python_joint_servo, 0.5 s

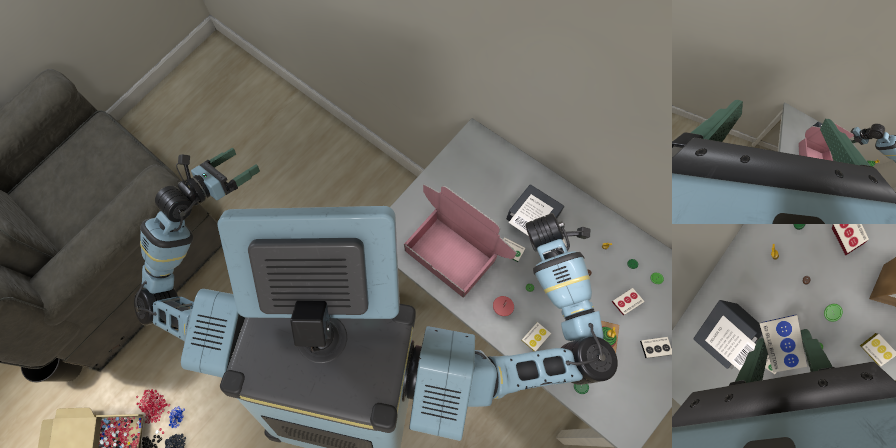R joints 47 65 -38 104 52 -92 -88, 451 -486 168, 18 -27 -95, -90 -43 -5, 47. L joints 20 54 21 125 -94 58 10, 461 341 432, 78 -58 -25, -48 -80 35, 110. Torso joints 500. Base. Camera -103 -234 1689, 32 21 -92, 21 -97 -15
right.servo_j([0.824, 1.140, -0.660, 1.809, 0.903, -1.614, -1.541])
right.gripper.move(0.047)
left.servo_j([0.355, 0.951, 0.359, 2.178, -1.634, 1.016, 0.180])
left.gripper.move(0.110)
torso.move(0.500)
base.move(0.000, 0.000, 0.000)

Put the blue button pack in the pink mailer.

right.servo_j([0.827, 1.137, -0.664, 1.804, 0.898, -1.618, -1.545])
right.gripper.move(0.041)
left.servo_j([0.358, 0.952, 0.354, 2.181, -1.638, 1.014, 0.185])
base.move(-0.017, 0.057, -0.166)
